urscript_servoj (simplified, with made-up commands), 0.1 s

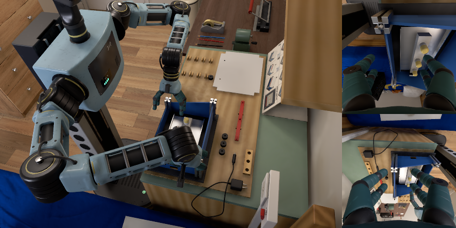R joints 120 61 -118 99 -61 78 30, 476 -247 1047, -2 30 -95, -100 -5 1, 47, tips 18 -31 131, 19 32 131, -19 33 131, -19 -34 131. L joints 68 43 -81 130 -103 75 83, 324 24 939, -4 -36 -93, 100 -2 -3, 99, tips 18 58 131, 19 -57 131, -19 -57 131, -19 57 131. Torso joints 715. Base. Camera 588 -615 1793, -23 56 -79, 96 27 -9
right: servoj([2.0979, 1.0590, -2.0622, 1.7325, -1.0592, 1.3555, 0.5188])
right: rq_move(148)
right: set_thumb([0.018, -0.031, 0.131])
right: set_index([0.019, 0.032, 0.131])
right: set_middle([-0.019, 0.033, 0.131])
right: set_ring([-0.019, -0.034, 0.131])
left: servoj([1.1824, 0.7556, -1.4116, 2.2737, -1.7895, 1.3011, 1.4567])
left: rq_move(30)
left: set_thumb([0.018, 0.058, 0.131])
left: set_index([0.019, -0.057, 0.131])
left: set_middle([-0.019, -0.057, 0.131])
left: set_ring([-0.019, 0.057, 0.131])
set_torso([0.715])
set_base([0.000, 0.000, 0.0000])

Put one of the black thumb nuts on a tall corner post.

right: servoj([2.0259, 0.8711, -2.0497, 1.6946, -1.0598, 1.2240, 0.6690])
right: rq_move(167)
right: set_thumb([0.018, -0.026, 0.131])
right: set_index([0.019, 0.027, 0.131])
right: set_middle([-0.019, 0.025, 0.131])
right: set_ring([-0.019, -0.026, 0.131])
left: servoj([1.2166, 0.9715, -1.3181, 2.2863, -1.6105, 1.3270, 1.2254])
left: rq_move(28)
left: set_index([0.019, -0.058, 0.131])
left: set_middle([-0.019, -0.058, 0.131])
left: set_ring([-0.019, 0.058, 0.131])
set_base([0.000, 0.000, 0.0001])
